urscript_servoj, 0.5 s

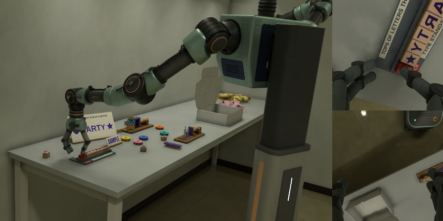R joints -16 126 103 122 -66 -78, 448 -462 1157, 0 0 -100, 0 100 0, 126, tips 0 -75 146, 12 74 147, -12 74 147. L joints 31 33 43 29 -82 20, 509 546 808, -2 -1 -100, -72 -69 2, 39, tips 0 30 147, 12 -27 146, -12 -26 146. Torso joints 783. Base. Camera -899 1078 1346, 80 -56 -22, -55 -83 8
servoj([-0.2839, 2.2019, 1.8056, 2.1296, -1.1546, -1.3643]) # right
rq_move(0) # right
set_thumb([0.000, -0.075, 0.146]) # right
set_index([0.012, 0.074, 0.147]) # right
set_middle([-0.012, 0.074, 0.147]) # right
servoj([0.5493, 0.5782, 0.7574, 0.4979, -1.4299, 0.3449]) # left
rq_move(175) # left
set_thumb([0.000, 0.030, 0.147]) # left
set_index([0.012, -0.027, 0.146]) # left
set_middle([-0.012, -0.026, 0.146]) # left
set_torso([0.783])
set_base([0.000, 0.000, 0.0000])

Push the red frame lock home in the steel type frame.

servoj([-0.2901, 2.2010, 1.7974, 2.1325, -1.1534, -1.3716]) # right
servoj([0.4988, 0.5360, 1.1623, 0.4673, -1.7107, 0.5549]) # left
rq_move(18) # left
set_thumb([0.000, 0.078, 0.142]) # left
set_index([0.012, -0.064, 0.147]) # left
set_middle([-0.012, -0.065, 0.146]) # left
set_base([0.000, 0.000, 0.0011])
